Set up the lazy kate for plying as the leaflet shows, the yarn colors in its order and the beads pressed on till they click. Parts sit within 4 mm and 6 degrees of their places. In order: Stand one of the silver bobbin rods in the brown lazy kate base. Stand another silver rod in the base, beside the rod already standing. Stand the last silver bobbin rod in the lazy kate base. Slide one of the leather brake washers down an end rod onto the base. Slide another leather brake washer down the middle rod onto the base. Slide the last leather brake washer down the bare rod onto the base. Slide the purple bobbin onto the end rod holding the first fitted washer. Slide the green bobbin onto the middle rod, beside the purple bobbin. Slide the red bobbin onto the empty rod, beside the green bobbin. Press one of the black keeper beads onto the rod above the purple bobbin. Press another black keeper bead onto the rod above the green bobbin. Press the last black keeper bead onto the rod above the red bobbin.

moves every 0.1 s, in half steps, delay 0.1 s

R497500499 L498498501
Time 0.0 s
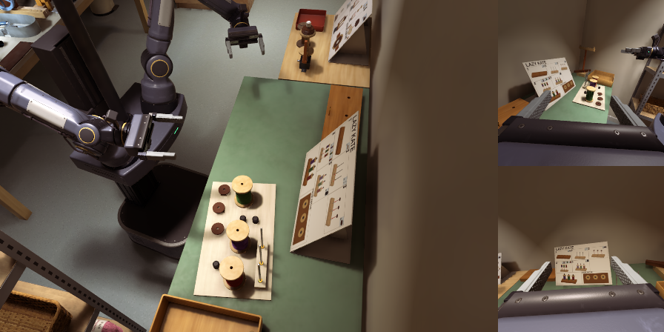C554 R440672400600507494493509401110e315637428 L484696520516509402401495484110e418637566

B500500496
R498498501 B500500486
B500501473
B500502460
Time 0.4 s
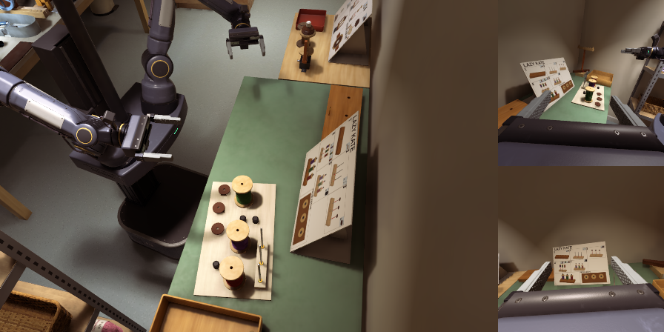C554 R438672398599507491490509401110e313637429 L485695516513509401401495486110e420637565

L499500498 B500502449
B501502439
B501502432
B501502427
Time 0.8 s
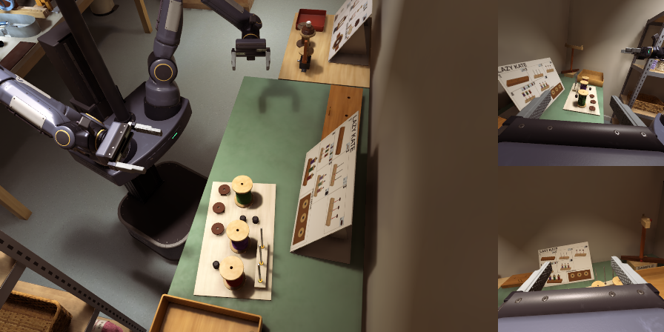C554 R422672387596507475474509404110e305637437 L488696496497509400400495503110e430637556

B500502426
B500502424
B500502427
B501502434
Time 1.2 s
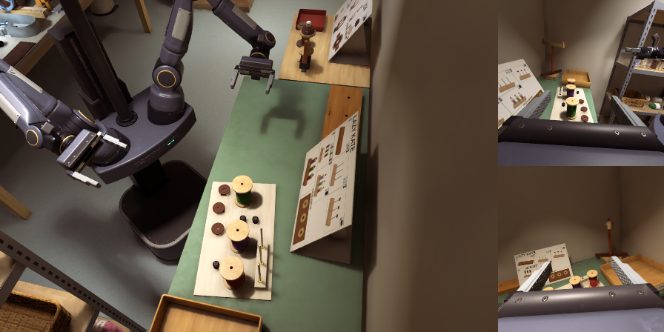C554 R397672377588507454453509412110e295637451 L486696468475509404403495525110e443637539

B501502443
B500502452
B500501464
B500501476
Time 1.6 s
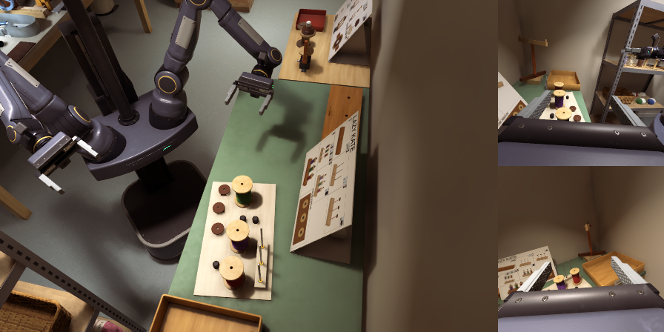C554 R378672373580507440440509421110e289637464 L480696448459509409409495541110e450637524

hold
hold
hold
hold
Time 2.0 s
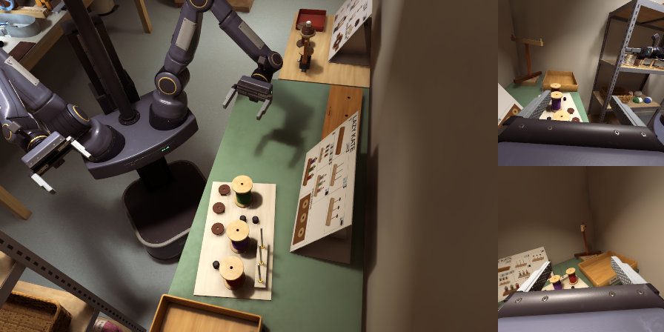C554 R375672372578507438437509422110e288637467 L479696445457509410410495543110e452637521

hold
L507504484502496499460
L519510464505492497460
L532518441509486495460
L543522424511480494500
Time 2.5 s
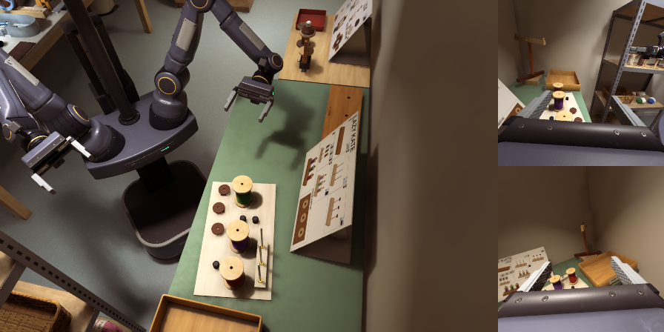C554 R375672372578507438437509422110e288637467 L481697441459511409409495540109e453638520

L549524411512474493460
L552524403513470495460
L550522400514468497465
L547520399514468497500
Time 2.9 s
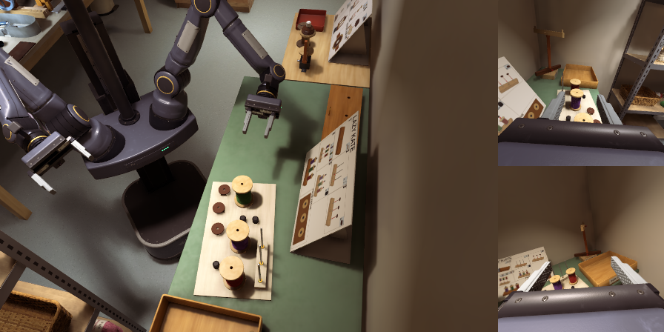C554 R375672372578507438437509422110e288637467 L492702423476520405403496524052e458640515

L541520400515466499500
L536520403516464500500
L527518408517464502500
L520518411515464503500
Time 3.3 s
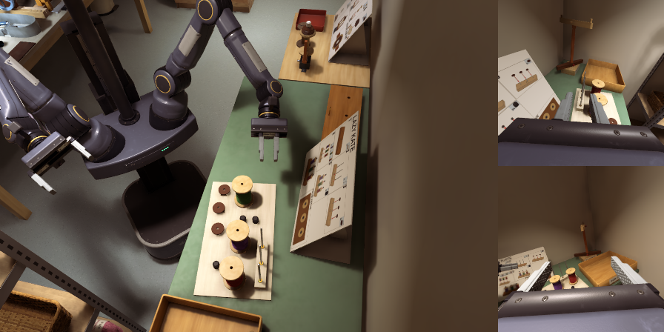C554 R375672372578507438437509423110e288637467 L501707401499531405400495500031e462643506

L508520420516464505500
L499522428517466506500
L490518440518466508500
L480522447520468507500e498512451
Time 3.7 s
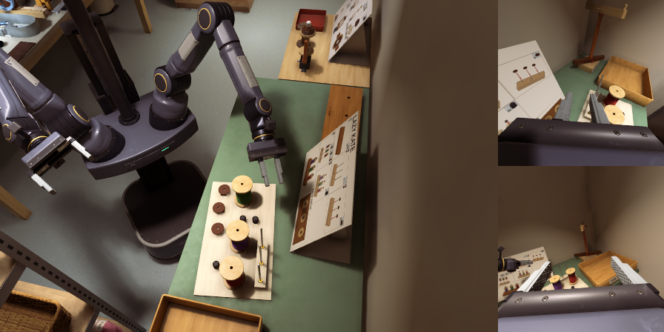C554 R375672372578507438437509423110e288637467 L504712383520543412404493474031e463645495

L470522455520468507500e498514451
L463522461521468509500e492512448
L453522473523470508500
L444524481524472507500
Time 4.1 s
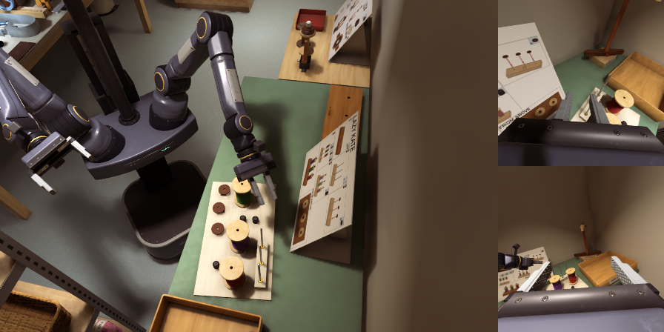C554 R375672372578507438437509423110e288637467 L498717373536557426413492451031e462647484

L445520491523476505500
L447518499521480505500
L461512503515486503500
L472506504510490501500
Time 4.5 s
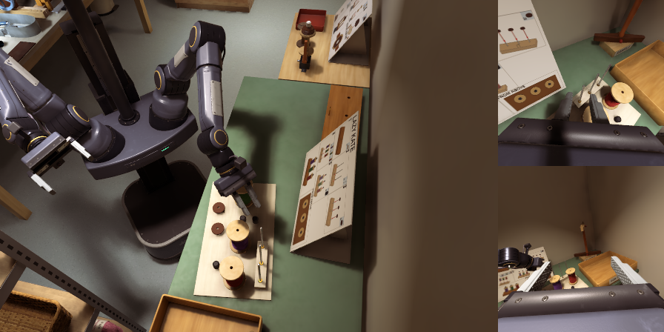C554 R375672372578507438437509423110e288637467 L486722370545570445424498435031e457648474

L486502503
L495500503
hold
hold
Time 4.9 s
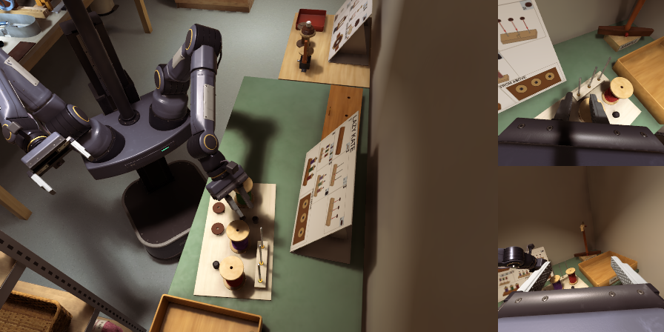C554 R375672372578507438437509422110e288637467 L482723370547573450427500432031e455649471

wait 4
L499496503
hold
L499498503
hold
L505504497
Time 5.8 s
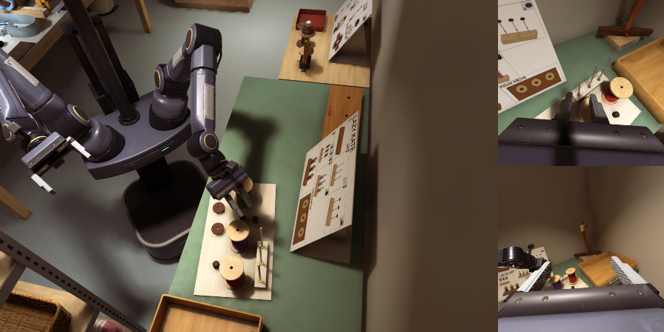C554 R375672372578507438437509422110e288637467 L482722370547573450427500432031e455648472

L517512489
L529526477
L538538465501498502500
L541546462
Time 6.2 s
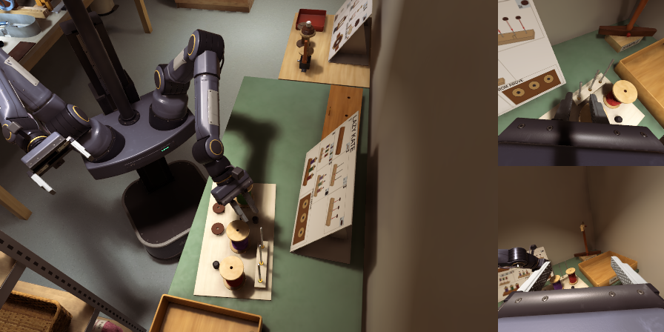C554 R375672372578507438437509422110e288637467 L487727366547573450427500432031e456651469

L536550466
L528544476
L515532485
L506518494
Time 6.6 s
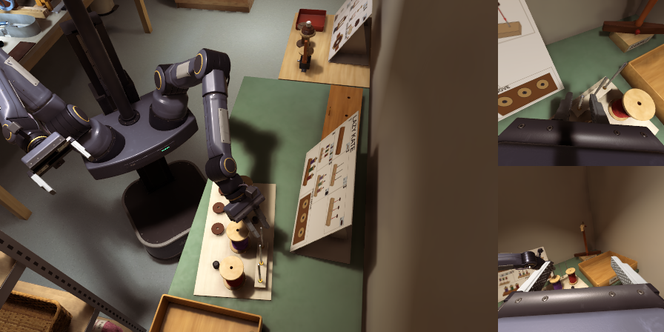C554 R375672372578507438437509423110e288637467 L494737359546574451427500431031e460661460

L504510498
hold
hold
L498498501498500501469
hold
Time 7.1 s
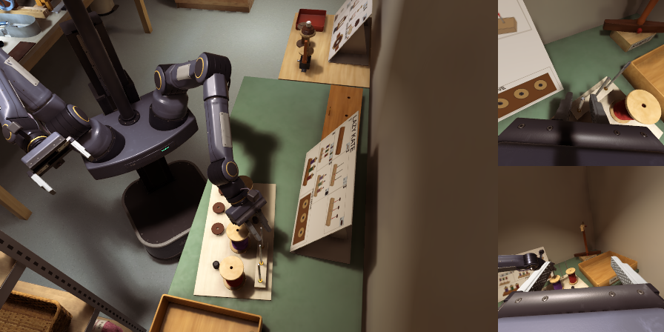C554 R375672372578507438437509422110e288637467 L495739359547574451427500431031e460663459

hold
hold
hold
hold
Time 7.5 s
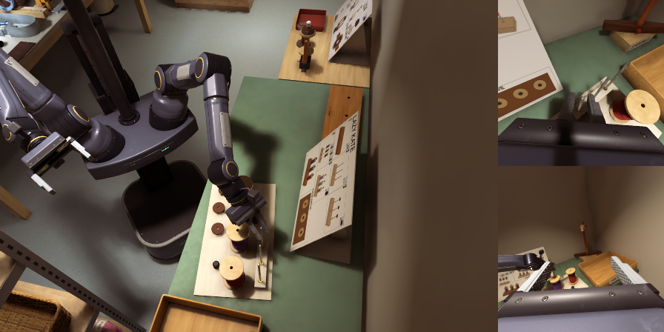C554 R375672372578507438437509422110e288637467 L495739358546573450427500431015e460663459

hold
hold
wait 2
L499480503
L499460503
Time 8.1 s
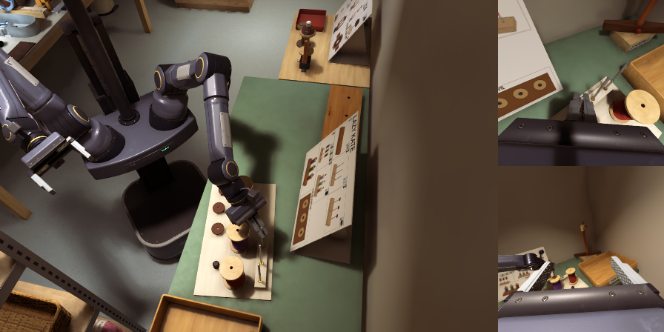C554 R375672372578507438437509422110e288637467 L495739359546574451427500431005e460663459

L500434504
L505420513500498500500
L515422540500496500500
L525440571500494500500
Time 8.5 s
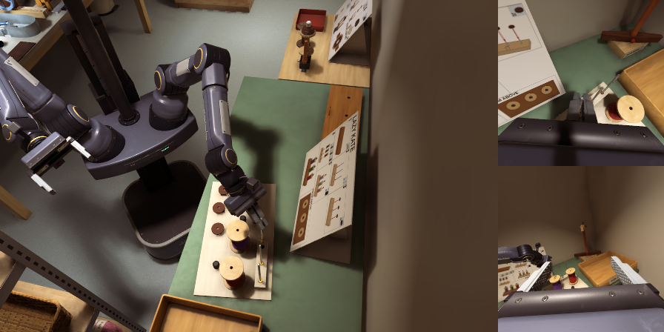C554 R375672372578507438437509422110e288637467 L495725360547573451428500431005e460659463

L532458592500492500500
L537472601500490500500
L541480608500488500500
L538488607500488500500
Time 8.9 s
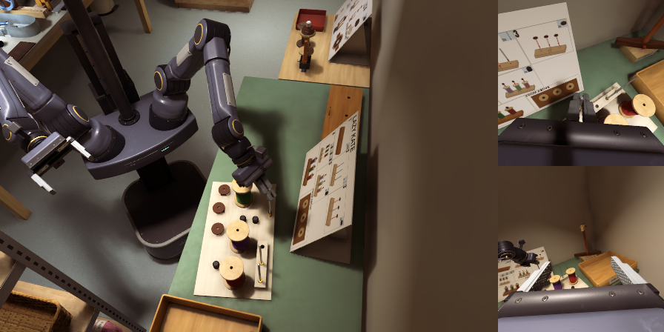C554 R375672372578507438438509422110e288637467 L503717380550573454432500426005e461649479

L539490609502488499500
L538492607502488499500
L539492609500486500500
L538492607501486502500
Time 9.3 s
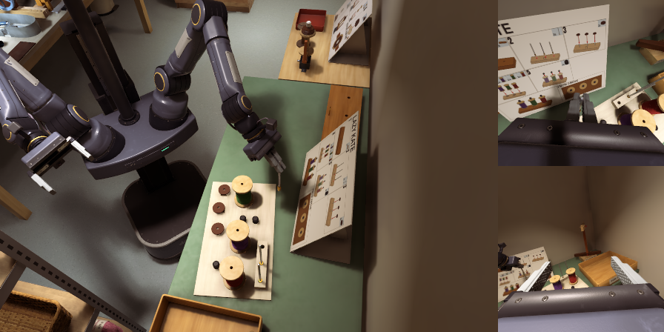C554 R375672372578507438438509422110e288637467 L511715404554573459439500420005e458642495

L542492605501486502500
L545492607500484500500
L546492605500484500500
L549494601502484499500
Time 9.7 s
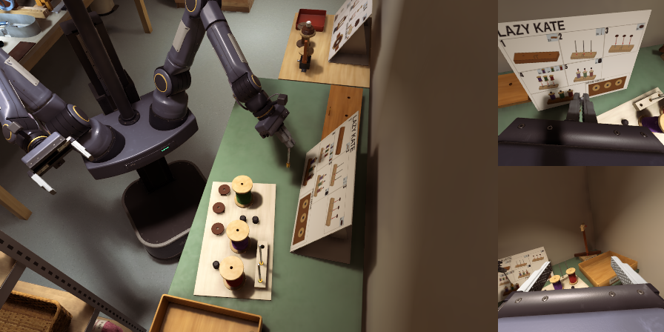C554 R375672372578507438437509422110e288637467 L521713426558573465449500414005e453637508

L552496602502484499500
L552496599500484500500
L556496602500484500500
L558496601500484500500
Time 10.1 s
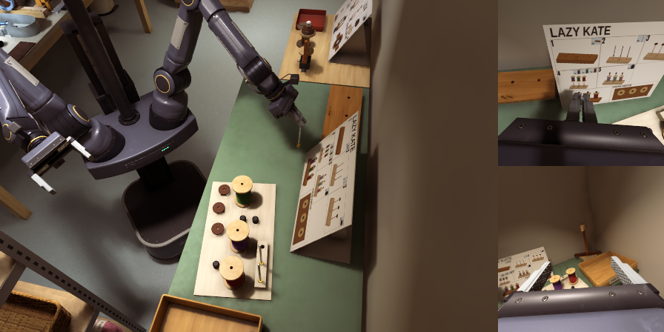C554 R375672372578507438437509422110e288637467 L532713448562574472459500409005e449635516

L559496598500484500500
L563498598500484500500
L563500593502484499500
L568500595502484499500
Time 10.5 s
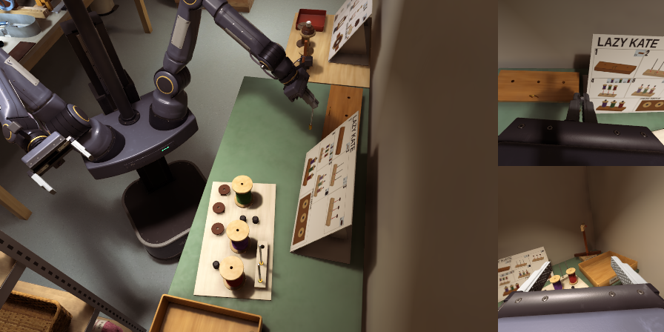C554 R375672372578507438437509422110e288637467 L545713469564574480470500405005e448635519

L568500595500484500500
L569500592499484498500
L571500591501484497500
L571502587502486499500
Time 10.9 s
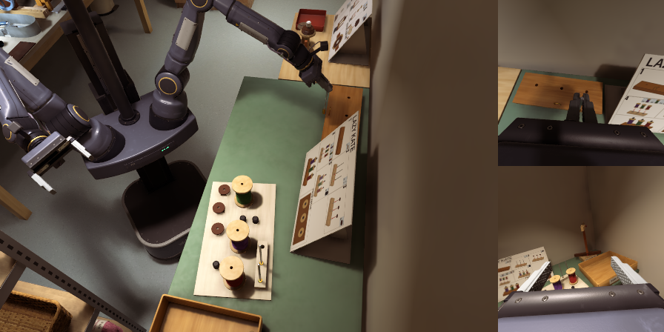C554 R375672372578507438437509422110e288637467 L560713489567574488482500402005e453638521

L570504585500488500500e544534526
L570506585500488500500e547544540
L571510591500488500500e551552547
L569516588499488498500e551560547
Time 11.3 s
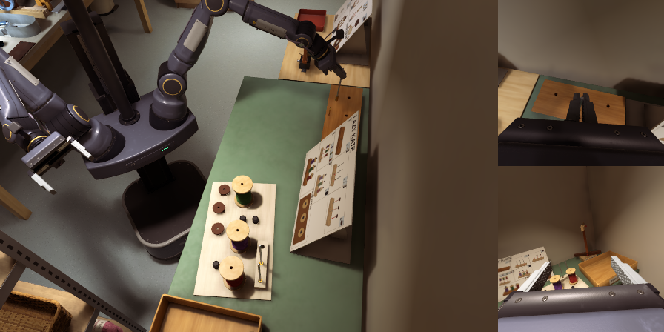C554 R375672372578507438438509422110e288637467 L574714505567574493490500401005e462645526

L565524581501490497500e548564542
L560534576501490497500
L546544559500492500500
L530548538500494500500
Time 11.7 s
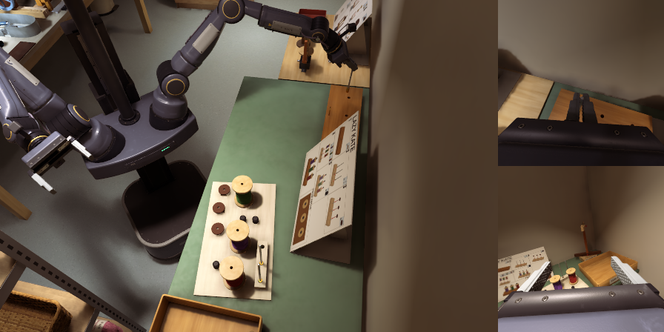C554 R375672372578507438437509422110e288637467 L588720523568574499498500400005e473659535

L514540517
L503528505
L498512501
hold
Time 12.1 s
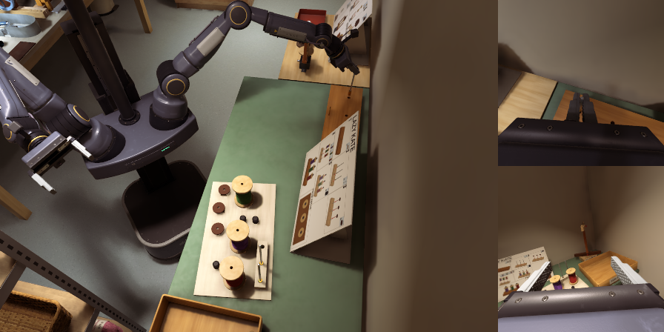C554 R375672372578507438437509422110e288637467 L593730529567574501500500400005e478666537

hold
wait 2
L495496496
hold
hold
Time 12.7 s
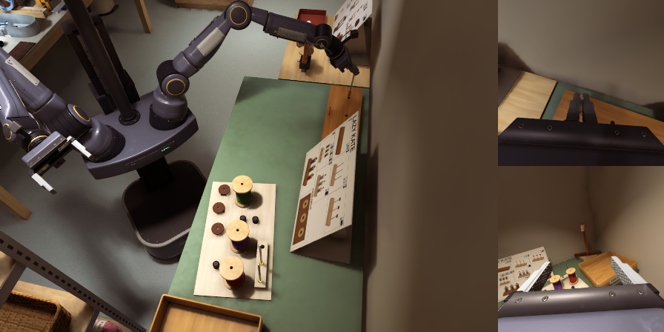C554 R375672372578507438437509422110e288637467 L593730529567574500500500400005e478666536

hold
L497502499
L498508496
L498516496
L497518499
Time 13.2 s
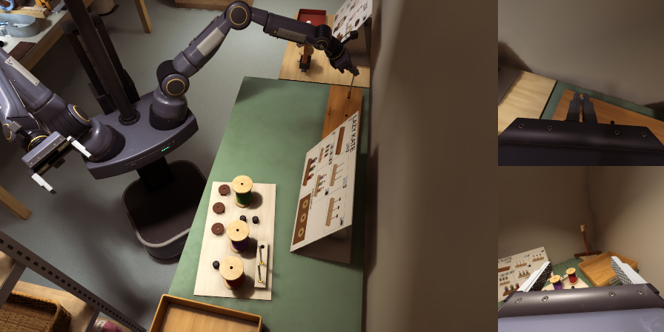C554 R375672372578507438437509422110e288637467 L593731528567574500500500400005e478666536

L496512500
hold
hold
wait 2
L497506499
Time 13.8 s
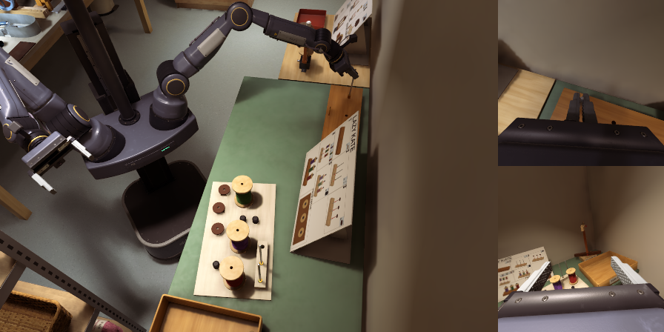C554 R375672372578507438437509422110e288637467 L593734528568574500500500400005e479667536

L498514501
L498518501
L497512499
L497508499
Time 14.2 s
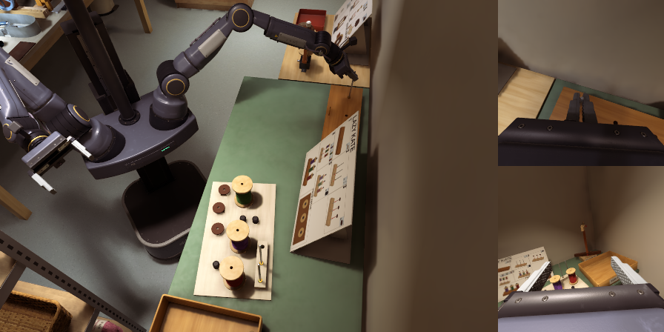C554 R375672372578507438437509422110e288637467 L593737528567574501500500400005e479668536

L497504499500500500526
hold
hold
hold
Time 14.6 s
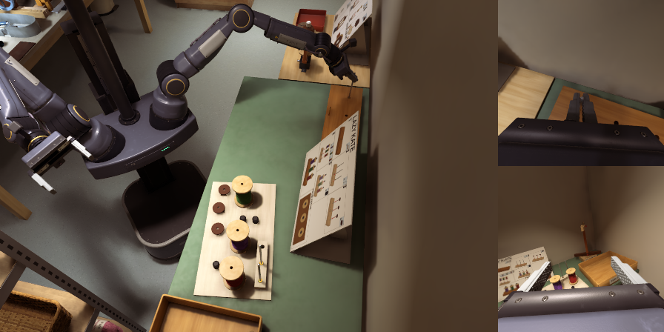C554 R375672372578507438437509422110e288637467 L593738528567574501500500400005e480669536

hold
hold
L496494500
L484482500
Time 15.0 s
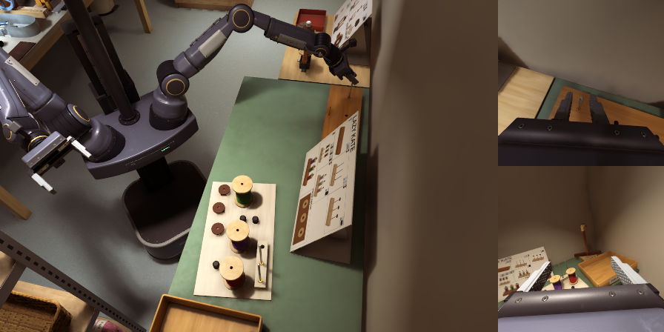C554 R375672372578507438437509422110e288637467 L593739528567574500500500400031e480669536

L469468497
L446448484499504498500
L428440469500506500500
L421442448500508500500
